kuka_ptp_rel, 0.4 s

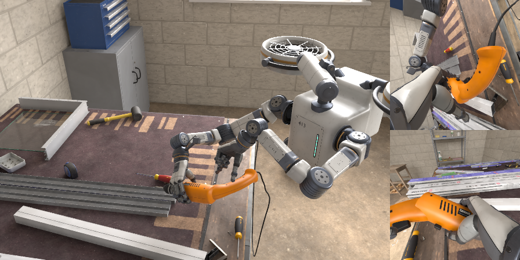R joints 49 33 -23 70 83 -75 1, 550 -141 156, -20 61 -77, 93 36 4, 52, tips 13 17 124, 21 86 125, 4 83 125, -13 81 121, -28 83 109. L joints 85 12 -64 97 68 -87 -35, 461 -64 259, 59 19 -78, 14 93 34, 71, tips 15 12 123, 15 -104 124, 6 -44 74, -10 -40 66, -21 -39 59. Torso joints 562. Camera 1176 776 1122, -49 -70 -52, -81 58 -2

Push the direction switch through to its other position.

R: GRIP(37.4)
R: SET_little({little_x -0.6, little_y 2.4, little_z -0.2})
L: PTP_REL {A1 1.46, A2 -5.63, A3 -4.52, A4 -11.87, A5 -0.09, A6 -1.45, A7 -7.97}
